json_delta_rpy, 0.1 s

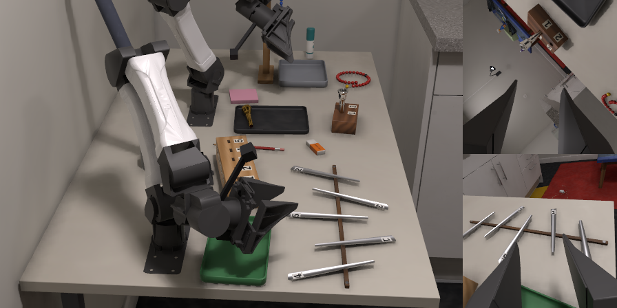R 281 -328 129, 86 39 -33, 41 -91 -1, 55. L 285 341 143, 79 -43 -43, 9 78 -62, 55. Camera 269 -1410 815, -7 87 -48, 100 7 -1

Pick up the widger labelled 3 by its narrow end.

{"right": {"position": {"x": 2.3, "y": 6.5, "z": -1.8}, "rotation": {"roll": -3.1, "pitch": 0.4, "yaw": 2.6}}, "left": {"position": {"x": 1.1, "y": -6.6, "z": 1.3}, "rotation": {"roll": 0.1, "pitch": 1.1, "yaw": -1.7}}}
